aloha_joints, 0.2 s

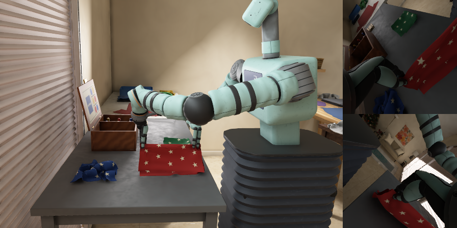R joints 30 34 -39 127 87 -74 -5, 323 5 103, 1 31 -95, 0 95 31, 0, tips 10 31 105, 17 40 105, 2 40 105. L joints 80 27 -64 71 110 -87 -8, 535 5 104, 0 31 -95, 0 95 31, 0, tips 12 -31 105, 18 -40 105, 5 -40 105. Torso joints 216. Base. Camera 520 1014 478, -9 -97 -24, -100 8 3
[1.399, 0.467, -1.124, 1.238, 1.920, -1.527, -0.143, 0.00, 0.012, -0.031, 0.105, 0.018, -0.040, 0.105, 0.005, -0.040, 0.105, 0.532, 0.599, -0.686, 2.221, 1.517, -1.292, -0.084, 0.00, 0.010, 0.031, 0.105, 0.017, 0.040, 0.105, 0.002, 0.040, 0.105, 0.216, 0.000, 0.000, 0.000]

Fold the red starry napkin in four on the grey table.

[1.403, 0.411, -1.142, 1.181, 1.889, -1.515, -0.147, 0.00, 0.015, -0.053, 0.096, 0.016, -0.026, 0.098, 0.004, -0.034, 0.102, 0.476, 0.628, -0.665, 2.204, 1.548, -1.249, -0.185, 0.00, 0.015, 0.053, 0.096, 0.016, 0.028, 0.099, 0.004, 0.034, 0.102, 0.216, 0.000, 0.000, 0.000]
